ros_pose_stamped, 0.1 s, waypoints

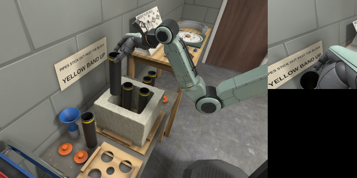R 783 96 446, 55 41 -73, 60 -80 0, 33, tips 19 21 149, 20 92 150, 8 54 76, -13 52 67. Base. Camera 416 674 800, 33 -71 -62, -89 -46 6
pose: {position: {x: 0.7830, y: 0.0964, z: 0.4464}, orientation: {x: -0.881, y: -0.295, z: -0.351, w: 0.115}}
gripper: {position: 0.0332}
thumb: {thumb_x: 0.0193, thumb_y: 0.0208, thumb_z: 0.1486}
index: {index_x: 0.0204, index_y: 0.0922, index_z: 0.1502}
middle: {middle_x: 0.0080, middle_y: 0.0540, middle_z: 0.0758}
ring: {ring_x: -0.0134, ring_y: 0.0520, ring_z: 0.0675}
base: {forward: 0.0000, left: 0.0000, turn_left: 0.000}

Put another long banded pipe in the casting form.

pose: {position: {x: 0.7646, y: 0.0949, z: 0.3958}, orientation: {x: -0.884, y: -0.293, z: -0.347, w: 0.112}}
gripper: {position: 0.0189}
thumb: {thumb_x: 0.0241, thumb_y: 0.0600, thumb_z: 0.1375}
index: {index_x: 0.0257, index_y: 0.0534, index_z: 0.1382}
middle: {middle_x: 0.0080, middle_y: 0.0538, middle_z: 0.0760}
ring: {ring_x: -0.0134, ring_y: 0.0521, ring_z: 0.0675}
base: {forward: -0.0007, left: 0.0000, turn_left: 0.000}
